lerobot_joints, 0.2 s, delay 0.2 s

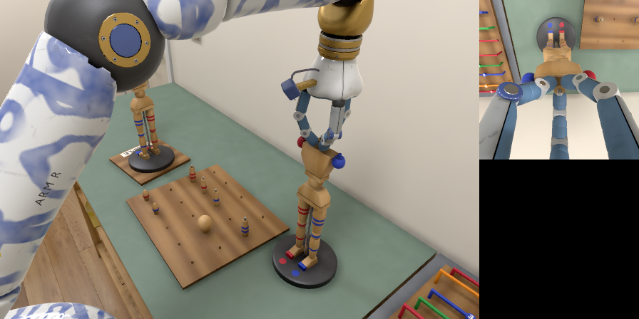R joints -10 37 -12 55 9 88 -60, 614 45 320, 0 3 -100, 51 86 3, 9, tips 0 -12 146, 11 5 146, -11 7 146. Torso joints 590. Base. Camera 204 -283 624, 48 67 -56, 81 -59 -1
{"j1.pos": -9.8, "j2.pos": 37.3, "j3.pos": -12.1, "j4.pos": 55.3, "j5.pos": 9.3, "j6.pos": 88.2, "j7.pos": -59.8, "grip.pos": 6, "thumb_x.pos": 0.0, "thumb_y.pos": -11.9, "thumb_z.pos": 145.9, "index_x.pos": 11.3, "index_y.pos": 4.7, "index_z.pos": 146.1, "middle_x.pos": -11.4, "middle_y.pos": 7.4, "middle_z.pos": 146.2, "t1.pos": 590.4, "forward.pos": 0.0, "left.pos": 0.0, "turn_left.pos": 0.0}

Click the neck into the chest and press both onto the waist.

{"j1.pos": -9.8, "j2.pos": 37.3, "j3.pos": -12.1, "j4.pos": 55.1, "j5.pos": 9.3, "j6.pos": 88.4, "j7.pos": -59.8, "grip.pos": 13, "thumb_x.pos": 0.0, "thumb_y.pos": -18.7, "thumb_z.pos": 146.0, "index_x.pos": 17.2, "index_y.pos": 8.5, "index_z.pos": 145.9, "middle_x.pos": -17.6, "middle_y.pos": 10.9, "middle_z.pos": 146.1, "t1.pos": 590.6, "forward.pos": -0.2, "left.pos": -0.1, "turn_left.pos": 0.0}
